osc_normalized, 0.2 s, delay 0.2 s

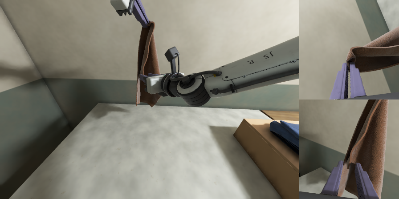R 591 67 1210, 83 54 -17, 55 -84 0, 30. L 688 81 1416, 82 -28 -50, -47 17 -87, 6. Base. Head 6 32. Camera 159 9 1357, 85 8 -52, 10 -100 0

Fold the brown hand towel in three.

[0.000, 0.000, 0.000, 0.000, 0.000, 0.000, 0.53, 0.000, 0.000, 0.000, 0.000, 0.000, 0.000, 0.89, 0.000, 0.000, 0.000, 0.000, 0.000]
